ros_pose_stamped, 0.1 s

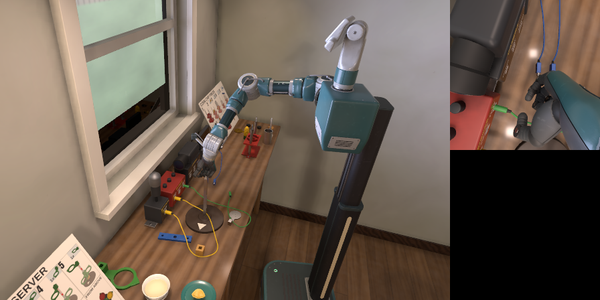R 594 -65 94, 47 39 -79, -28 -78 -55, 12, tips 17 28 106, 18 66 108, 6 43 74, -10 40 66, -21 39 59. Base. Camera 409 1136 1006, 4 -85 -52, -99 -8 6
pose: {position: {x: 0.5945, y: -0.0652, z: 0.0941}, orientation: {x: -0.924, y: 0.207, z: -0.195, w: 0.256}}
gripper: {position: 0.0123}
thumb: {thumb_x: 0.0174, thumb_y: 0.0276, thumb_z: 0.1065}
index: {index_x: 0.0176, index_y: 0.0664, index_z: 0.1080}
middle: {middle_x: 0.0061, middle_y: 0.0435, middle_z: 0.0743}
ring: {ring_x: -0.0097, ring_y: 0.0404, ring_z: 0.0657}
little: {little_x: -0.0213, little_y: 0.0391, little_z: 0.0593}
base: {forward: 0.0000, left: 0.0000, turn_left: 0.000}

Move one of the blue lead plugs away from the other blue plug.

pose: {position: {x: 0.5842, y: -0.0769, z: 0.0891}, orientation: {x: -0.909, y: 0.288, z: -0.205, w: 0.223}}
gripper: {position: 0.0120}
thumb: {thumb_x: 0.0174, thumb_y: 0.0277, thumb_z: 0.1065}
index: {index_x: 0.0176, index_y: 0.0661, index_z: 0.1079}
middle: {middle_x: 0.0060, middle_y: 0.0436, middle_z: 0.0739}
ring: {ring_x: -0.0098, ring_y: 0.0404, ring_z: 0.0660}
little: {little_x: -0.0208, little_y: 0.0392, little_z: 0.0594}
base: {forward: -0.0002, left: 0.0000, turn_left: 0.000}
